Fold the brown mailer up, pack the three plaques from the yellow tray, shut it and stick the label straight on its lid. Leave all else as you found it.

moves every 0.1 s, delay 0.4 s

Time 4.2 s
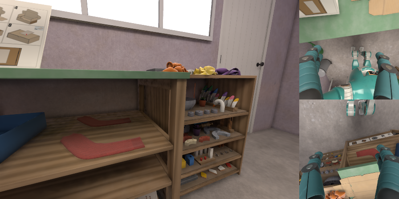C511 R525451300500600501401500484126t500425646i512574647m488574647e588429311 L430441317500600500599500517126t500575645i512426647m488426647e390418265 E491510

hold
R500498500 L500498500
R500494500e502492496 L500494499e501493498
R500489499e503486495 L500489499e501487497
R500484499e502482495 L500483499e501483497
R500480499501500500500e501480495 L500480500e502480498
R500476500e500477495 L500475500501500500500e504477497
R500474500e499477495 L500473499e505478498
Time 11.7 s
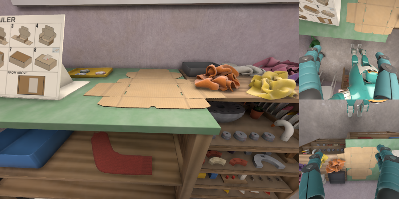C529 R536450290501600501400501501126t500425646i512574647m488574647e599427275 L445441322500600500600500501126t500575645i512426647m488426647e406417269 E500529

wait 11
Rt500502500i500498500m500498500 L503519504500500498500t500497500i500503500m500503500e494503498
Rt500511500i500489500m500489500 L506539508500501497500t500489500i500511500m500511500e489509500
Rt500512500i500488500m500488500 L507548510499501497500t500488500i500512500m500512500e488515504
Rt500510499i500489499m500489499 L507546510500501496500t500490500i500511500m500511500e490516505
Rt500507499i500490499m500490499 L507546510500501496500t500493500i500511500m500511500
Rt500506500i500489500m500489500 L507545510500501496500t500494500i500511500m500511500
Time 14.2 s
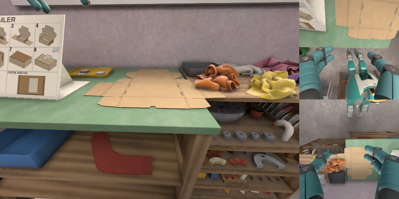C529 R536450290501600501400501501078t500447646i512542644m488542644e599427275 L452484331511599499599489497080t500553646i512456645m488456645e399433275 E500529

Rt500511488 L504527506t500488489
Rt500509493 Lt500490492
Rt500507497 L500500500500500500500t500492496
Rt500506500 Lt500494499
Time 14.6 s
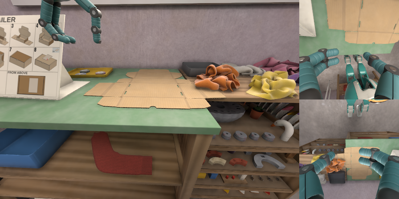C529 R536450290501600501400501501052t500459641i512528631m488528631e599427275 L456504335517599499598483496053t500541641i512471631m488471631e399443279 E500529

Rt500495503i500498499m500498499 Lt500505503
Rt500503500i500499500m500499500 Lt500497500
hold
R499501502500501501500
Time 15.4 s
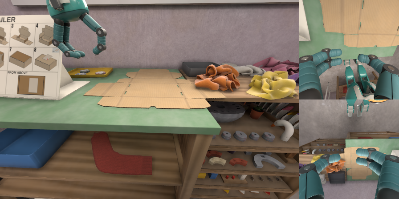C529 R536450290500600501400500501031t500474630i512523631m488523631e599427275 L457511337519598499598481496031t500525630i512477631m488477631e399447280 E500529

R494509514504505506500e506504498
R494510517504505508500e508505497
R495513520504506508500e509508498
R495513523506507509500e509507497
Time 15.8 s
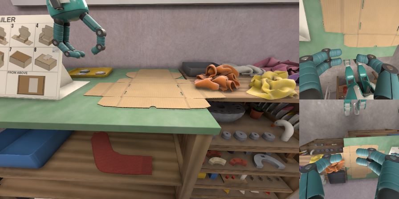C529 R534453294496600503400495505030t500476630i512523631m488523631e601428275 L457510337519598499598481496030t500524630i512477631m488477631e399447280 E500529

R494513525507507510500e511507495
R495514527507507510500e511507495
R497514528508507510500e512508494
R499516531509507511500e513510494
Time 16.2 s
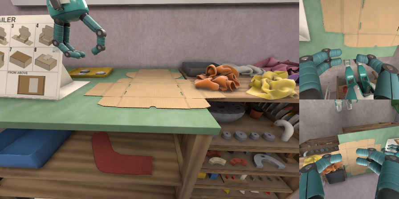C529 R532457300487599509402486512030t500476630i512523631m488523631e604431274 L457511337519598499598481496030t500524630i512477631m488477631e399447280 E500529

R500513532510506511500e514509492
R502516533511506511500e514510492
R503513533512506512500e515509490
R506514533513506512500e516511489
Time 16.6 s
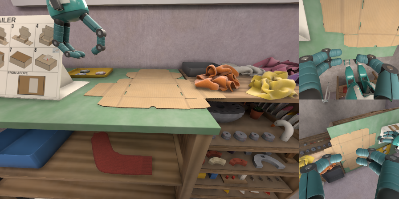C529 R529464314473593523407468520030t500476630i512523631m488523631e610435271 L457511337519598499598481496030t500524630i512477631m488477631e399447280 E500529

R508512530513504511500e515509488
R509512527514503511500e516509486
R510513525514502511500e516510486
R512511521515501511500e516512485
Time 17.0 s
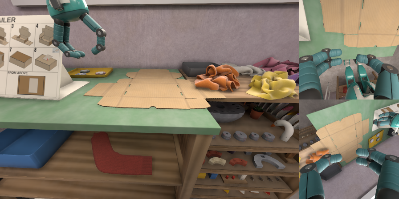C529 R530469327462584538415452522030t500476630i512523631m488523631e614438269 L457511337519598499598481496030t500524630i512477631m488477631e399447280 E500529

R513510516515499510500e515510484
R513510511515497510500e514508483
R511510505515496510500e513507483
R510508499515494509500e513507482
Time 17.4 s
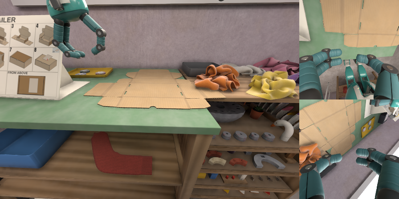C529 R534475341451566557426434513030t500476630i512523631m488523631e622443262 L457511337519598499598481496030t500524630i512477631m488477631e399447280 E500529

R508506492515491508500e512509483
R506503487517489507500e511506483
R501500481519486506500
R494493475522481503500
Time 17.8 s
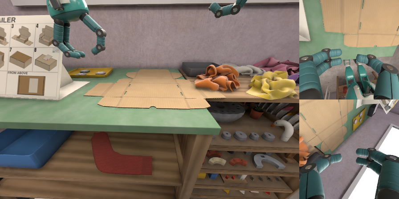C529 R538479345440544567437423493030t500476630i512523631m488523631e628447254 L457511337519598499598481496030t500524630i512477631m488477631e399447280 E500529

R488493471526478499500
R482489468531475496500e501505500
R479492467532473493500e499508506
R478495469533473490500e496506511
